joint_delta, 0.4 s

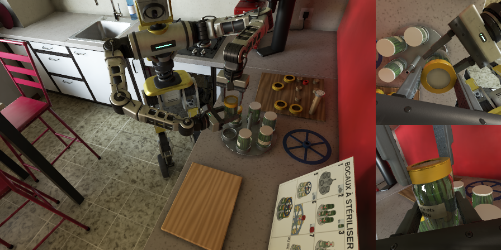R joints 74 7 -94 62 -7 42 -102, 473 189 1054, -16 98 -10, 99 16 0, 57. L joints 113 39 -104 91 108 -91 6, 474 187 1120, 0 -1 -100, -69 -73 1, 57. Torso joints 474. Base. Camera 1106 -112 1725, -68 12 -73, 27 96 -10

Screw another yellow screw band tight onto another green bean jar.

R501501500502500500500486 L474503540498479474023487 B500500500
